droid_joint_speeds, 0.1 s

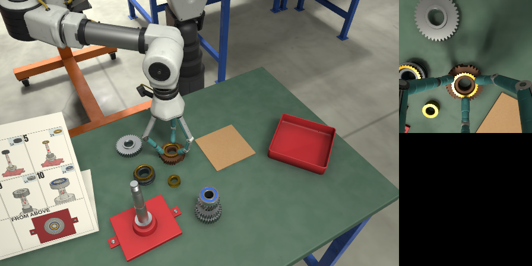R joints 105 63 -100 118 91 -86 -35, 550 -305 33, 0 0 -100, 1 100 0, 41, tips 0 -30 198, 22 13 197, -22 13 197. Torso joints 247. Base. Camera 1122 -508 765, -59 30 -75, 46 89 -1

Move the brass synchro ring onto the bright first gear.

[-0.02, 0.00, 0.00, 0.00, -0.02, 0.02, 0.00, 0.67, 0.000, 0.000, 0.000, 0.000, 0.000, 0.000, 0.000, 0.000, 0.000, 0.000, 0.000, 0.000, 0.00]
